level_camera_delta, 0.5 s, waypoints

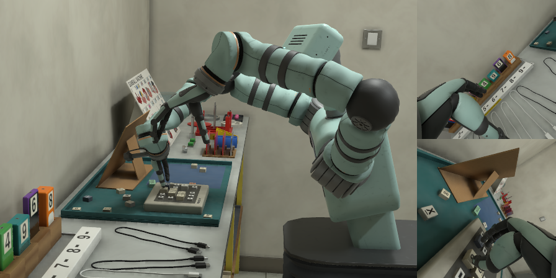R -111 548 1905, 21 97 13, 1 -13 99, 27, tips 13 20 104, 18 59 105, 4 59 106. L -45 300 1353, 0 100 0, 100 0 -8, 81, tips 13 10 103, 18 -89 104, 3 -90 105. Base. Camera 616, 1 22 98, 100 -3 0

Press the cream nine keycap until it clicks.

R501515505501500500501t500499500i500500500m500500500 L501500500 B500500500
